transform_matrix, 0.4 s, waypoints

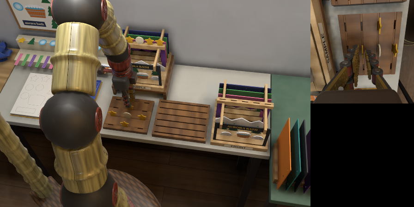R 411 329 68, 1 0 -100, -84 -55 -1, 13. Base. Camera -62 -368 1172, 39 45 -81, 70 -71 -6
matrix: 0.546 -0.838 0.013 0.411 -0.838 -0.546 -0.001 0.329 0.008 -0.010 -1.000 0.068; gripper: 0.013
base: 0.000 0.000 0.000

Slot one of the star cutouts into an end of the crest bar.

matrix: 0.553 -0.833 0.009 0.411 -0.833 -0.553 -0.005 0.329 0.009 -0.005 -1.000 0.045; gripper: 0.000
